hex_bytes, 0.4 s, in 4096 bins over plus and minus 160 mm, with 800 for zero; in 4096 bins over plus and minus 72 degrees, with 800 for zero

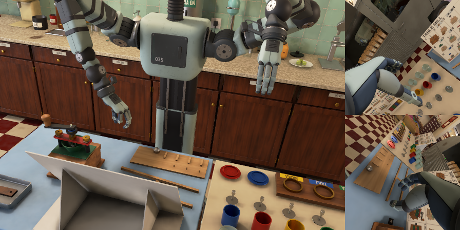R -159 606 957, 0 100 1, 83 0 -56, 36, tips 13 15 105, 20 64 105, 5 64 105, -8 34 56. L 261 331 762, 0 100 0, 25 0 97, 81, tips 13 10 103, 18 -89 104, 3 -89 105, -11 -90 102. Base. Camera 776, 3 51 86, 100 -6 0

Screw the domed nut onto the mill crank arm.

AF7AA4A988067FD62B8D98008008008008008008008008008008008007F67FF803800800800000800800800800800800800800800800800800800800800
